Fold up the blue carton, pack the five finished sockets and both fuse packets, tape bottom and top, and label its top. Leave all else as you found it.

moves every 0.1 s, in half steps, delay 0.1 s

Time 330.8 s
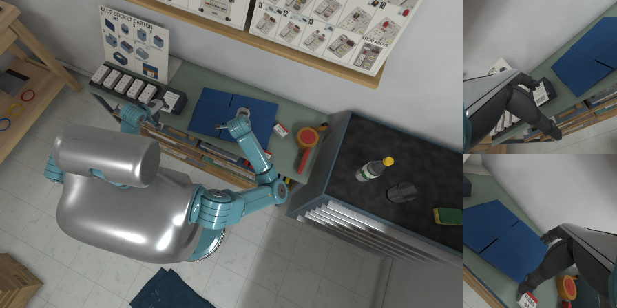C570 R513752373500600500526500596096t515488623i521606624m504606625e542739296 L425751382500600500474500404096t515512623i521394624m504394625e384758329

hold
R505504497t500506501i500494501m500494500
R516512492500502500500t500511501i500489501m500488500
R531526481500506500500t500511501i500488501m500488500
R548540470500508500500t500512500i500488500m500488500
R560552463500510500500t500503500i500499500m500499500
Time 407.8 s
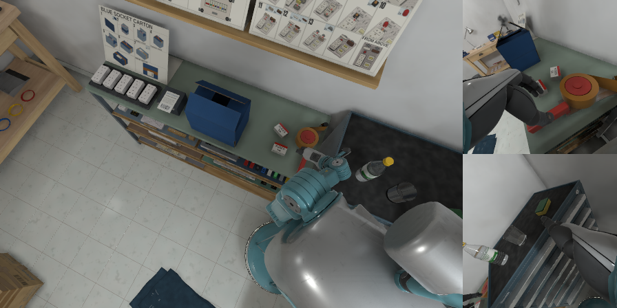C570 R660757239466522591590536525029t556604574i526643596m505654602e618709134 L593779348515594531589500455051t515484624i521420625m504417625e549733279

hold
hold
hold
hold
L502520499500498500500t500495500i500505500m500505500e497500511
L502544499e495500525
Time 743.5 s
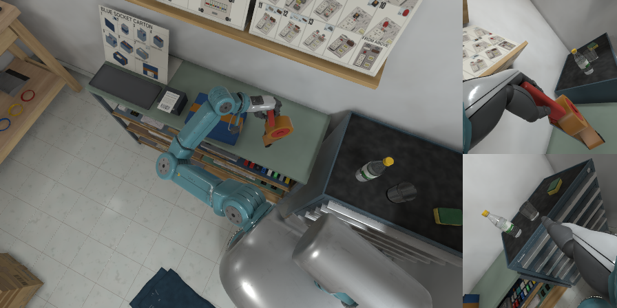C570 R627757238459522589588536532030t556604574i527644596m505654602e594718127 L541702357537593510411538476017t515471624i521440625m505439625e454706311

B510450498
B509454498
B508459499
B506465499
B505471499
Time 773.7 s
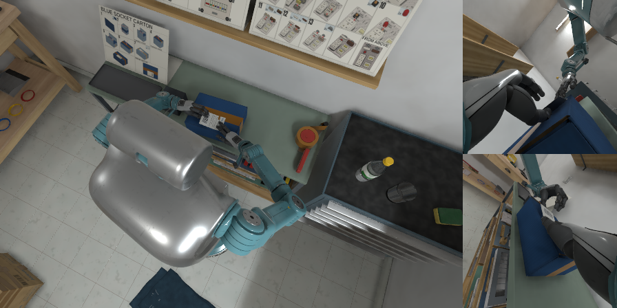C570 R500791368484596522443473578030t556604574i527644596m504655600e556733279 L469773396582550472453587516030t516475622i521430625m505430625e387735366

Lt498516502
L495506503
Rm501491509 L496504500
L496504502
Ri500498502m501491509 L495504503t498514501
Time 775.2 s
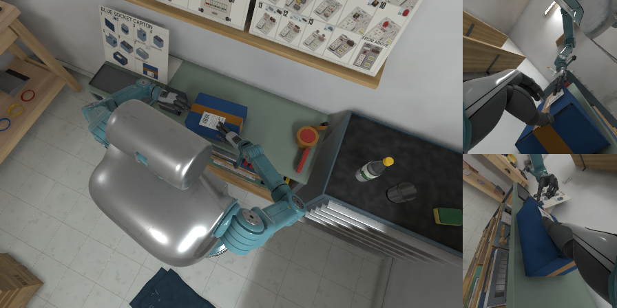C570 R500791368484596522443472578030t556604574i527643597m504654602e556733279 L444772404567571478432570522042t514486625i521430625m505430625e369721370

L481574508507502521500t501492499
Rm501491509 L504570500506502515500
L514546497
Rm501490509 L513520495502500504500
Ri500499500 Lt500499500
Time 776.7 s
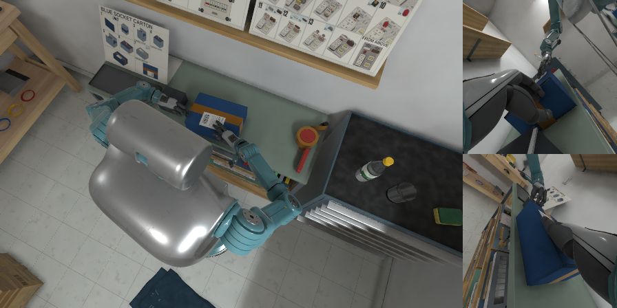C570 R495791370484596523444472578029t556604574i527643597m502652603e552735280 L439787405554582482422557526032t515477624i521430625m504431625e374723371

R456512510 Lm500497501
R456514510m506491510
R456514510m507491509
R457512509m507492509 Lm500497501
R465512507m506491509
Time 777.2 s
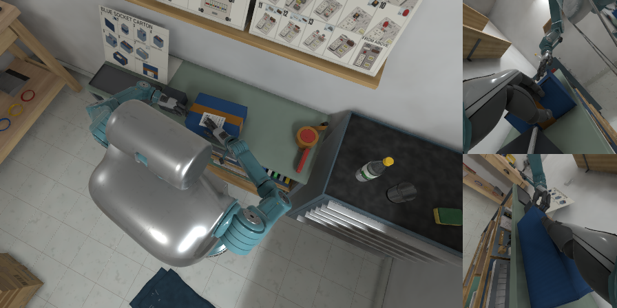C570 R484791374483596523444472578029t556604574i526643597m503653603e544738284 L439787406554582482422557526032t515477624i521430625m504430626e374723371

R475512504m506492508
Rm504489511
R495512498m504490509 Lm499497500
Rm504492508
hold
Rm504492508
R498506496 L501500502t500506500i500494500m500490501
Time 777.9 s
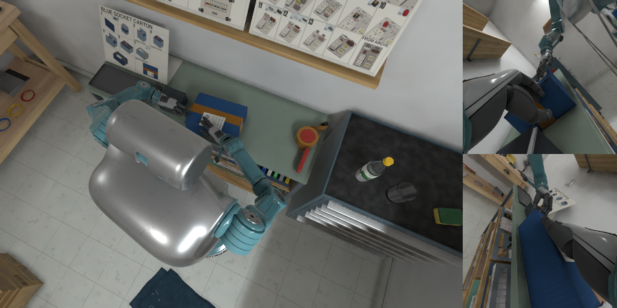C570 R480791375483596523444472578029t556604574i526643597m505653602e540739286 L439788406554582482422557526032t515477624i521430625m504430625e374723371

R498498496 L496496502t500511500i500489500m500483500
R504482495 L490488503t500516500i500484500m500477499
R518462491m504493506 L484478504t500514500i500487500m500477499
R540446485m502495504 L482468505m500480499e479484495
R562438480m498503497 L485464506m500496500
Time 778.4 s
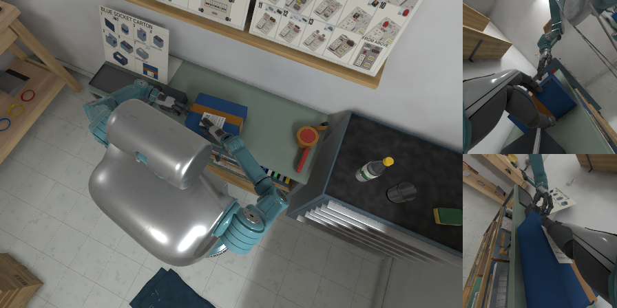C570 R482786374485597520443475578026t556604574i526643597m508645610e542738286 L436785406554582481422557526069t515493625i521413626m504405625e372721371

R575440476m496507494 L487464505m500507501
R585440473m496507494 L491462505i500499500m500510501
R589440471m498504495 L491460505
R589440471 L492462502
R589438471 L492462502
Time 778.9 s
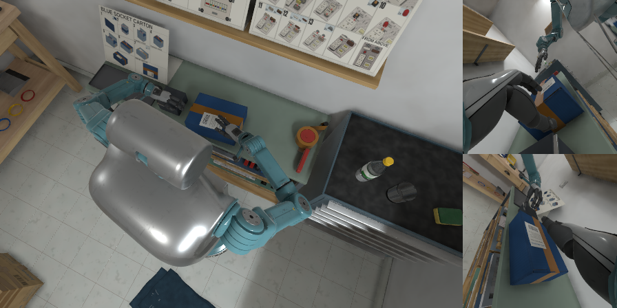C570 R503770367486597520443476578029t556604574i526643597m504652603e560730279 L434775408554582481422557526071t515496624i521411626m504410625e366715371

R589440471 L492462502
R585442473 L490460503
R579446474 L488456504499500498500
R564456479 L481446508498500496500
R544470485 L473430510497500495500
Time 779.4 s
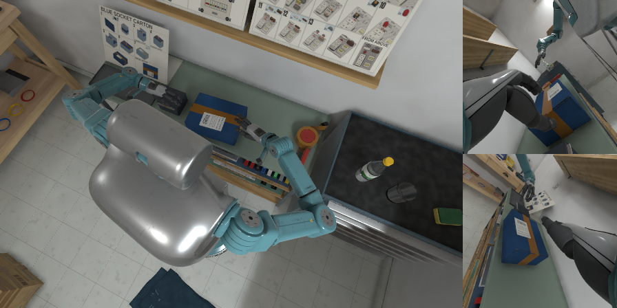C570 R525755359486597520443475578029t556604574i526643597m504653602e574716267 L431764408554582481422557526070t515496624i521411626m504410625e361707371

R524484494 L465418512498500492500
L461414512497500490500
L467424511497500490500e483446502
L477444508496500493500e489470497
R500500500 L487468505e495484498
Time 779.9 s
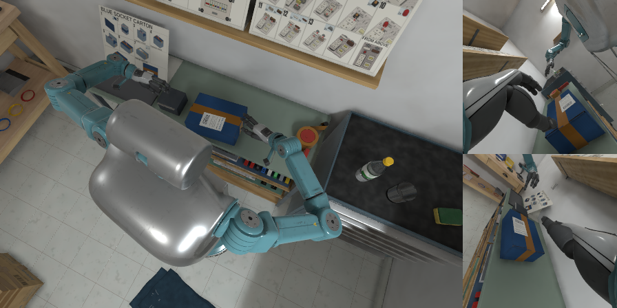C570 R529752358485597519443476578029t556604574i526643597m504653602e577712264 L423744411560578480426563525070t515496624i521411626m504410625e355692372

L494486501
hold
hold
hold
hold
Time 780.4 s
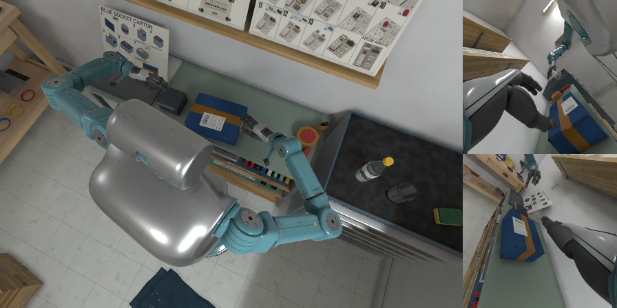C570 R529752358485597519443476578029t556604574i526643597m504653602e577712264 L422741412560577479427564524070t515496624i521411626m504410625e354690372

hold
hold
hold
hold
hold
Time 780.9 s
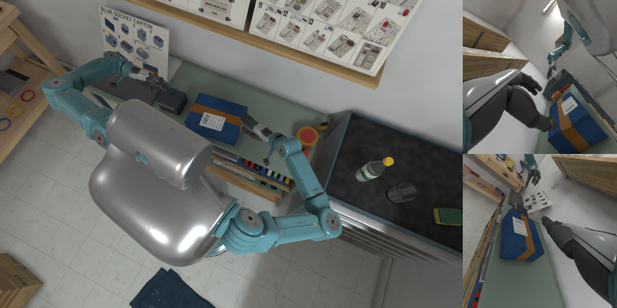C570 R529752358485597519443476578029t556604574i526643597m504653602e577712264 L422741412560577479427564524070t515496624i521411626m504410625e354690372

done
